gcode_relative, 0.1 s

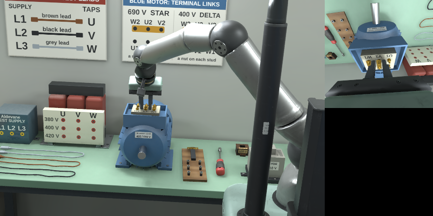R 410 488 239, 43 1 -90, -2 100 0, 19. Camera -1182 352 800, 94 5 -34, 6 -100 4

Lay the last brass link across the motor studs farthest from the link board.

G91 G1 X4.6 Y-7.5 Z8.3 A0.0 B0.0 C2.1 S18.8
